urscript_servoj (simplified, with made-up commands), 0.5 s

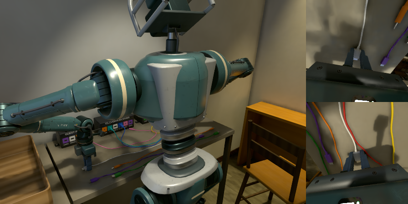R joints 75 84 -117 117 -114 55 -53, 286 -391 12, 0 0 -100, 100 9 0, 19. L joints 62 62 -104 125 -125 68 -17, 290 240 12, 0 0 -100, -100 -1 0, 19. Torso joints 448. Base. Camera -525 467 609, 77 -54 -34, -58 -82 1
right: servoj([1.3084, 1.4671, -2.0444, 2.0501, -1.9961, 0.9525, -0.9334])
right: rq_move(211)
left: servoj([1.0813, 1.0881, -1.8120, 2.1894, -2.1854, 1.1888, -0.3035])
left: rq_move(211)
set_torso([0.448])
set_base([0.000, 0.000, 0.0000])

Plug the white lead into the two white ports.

right: servoj([1.4293, 1.4572, -1.9060, 2.1067, -1.8468, 1.1752, -1.1720])
right: rq_move(255)
left: servoj([1.1802, 1.1095, -1.7757, 2.2228, -2.0672, 1.2547, -0.5347])
left: rq_move(254)
set_base([0.000, 0.000, -0.0001])
